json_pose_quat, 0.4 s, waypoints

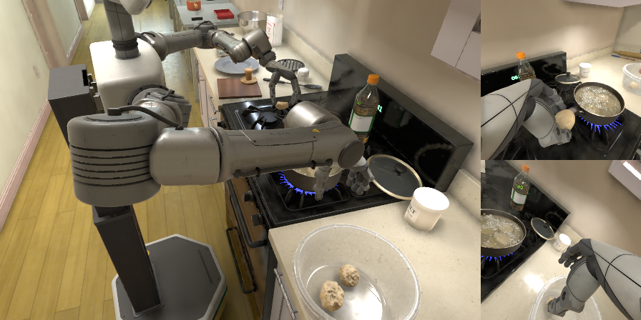R 408 -513 1190, 0 0 -100, 100 -6 0, 77, tips 11 4 134, 25 98 136, 6 98 135, -11 98 131. L 536 -53 1158, -25 -45 -86, -87 49 1, 40, tips 14 -22 134, 25 -77 135, 6 -78 136, -11 -71 131. Base. Camera -5 -901 1701, 31 71 -63, 91 -40 0
{"right": {"position": [0.408, -0.513, 1.190], "rotation": [0.001, -0.728, -0.686, 0.001], "gripper": 0.077, "thumb": [0.011, 0.004, 0.134], "index": [0.025, 0.098, 0.136], "middle": [0.006, 0.098, 0.135], "ring": [-0.011, 0.098, 0.131]}, "left": {"position": [0.536, -0.053, 1.158], "rotation": [0.231, 0.489, -0.831, 0.132], "gripper": 0.040, "thumb": [0.014, -0.022, 0.134], "index": [0.025, -0.077, 0.135], "middle": [0.006, -0.078, 0.136], "ring": [-0.011, -0.071, 0.131]}, "base": [0.000, 0.000, 0.000]}

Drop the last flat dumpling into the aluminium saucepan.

{"right": {"rotation": [0.000, -0.728, -0.686, 0.000], "gripper": 0.076, "thumb": [0.011, 0.005, 0.134], "index": [0.025, 0.097, 0.136]}, "left": {"position": [0.528, -0.177, 1.129], "rotation": [0.127, 0.456, -0.878, 0.070], "gripper": 0.038, "thumb": [0.014, -0.023, 0.134], "index": [0.025, -0.076, 0.135], "middle": [0.006, -0.078, 0.135], "ring": [-0.011, -0.072, 0.131]}}
